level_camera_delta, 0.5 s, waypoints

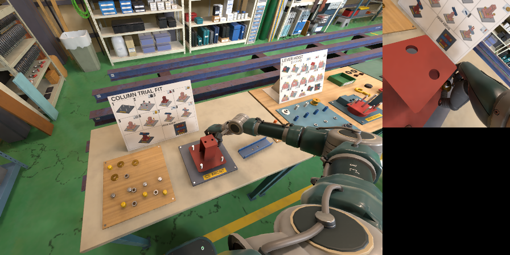R 111 651 456, -5 99 -12, -64 6 76, 17, tips 17 24 107, 17 68 108, 6 44 67, -10 42 60, -21 40 54. Base. Head -20 49. Camera 1558, 0 76 65, 100 0 0

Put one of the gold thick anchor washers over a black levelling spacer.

R500511500500500500498t498501499i500498500m500500501r500500501l500500501 B500500500
